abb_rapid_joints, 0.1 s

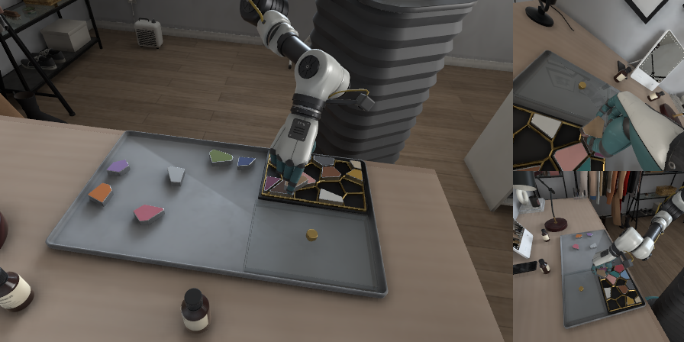R joints -22 32 109 -4 -64 62, 327 -435 72, 0 -1 -100, 73 -69 1, 25, tips 15 19 124, 15 73 125, 7 45 63, -10 43 56, -22 42 51. Torso joints 429. Base. Camera 717 -700 544, -65 29 -70, 36 93 5
MoveAbsJ [-21.9,31.8,109.0,-3.8,-64.4,62.3], vmax, fine, tool0;
g_MoveTo 25.2;
Set_thumb [14.6,19.1,124.0];
Set_index [15.1,73.4,125.4];
Set_middle [6.8,45.2,62.9];
Set_ring [-10.1,42.6,55.7];
Set_little [-21.9,42.0,50.5];
Set_torso [429.3];
Set_base [0.0,0.0,0.0];

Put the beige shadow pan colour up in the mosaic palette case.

MoveAbsJ [-25.5,34.7,111.7,3.7,-55.3,48.4], vmax, fine, tool0;
g_MoveTo 10.2;
Set_thumb [15.3,31.1,122.0];
Set_index [16.4,61.7,123.4];
Set_middle [6.8,44.9,62.7];
Set_ring [-10.2,42.8,55.4];
Set_little [-21.4,41.5,51.4];
Set_base [-0.1,-0.1,0.0];
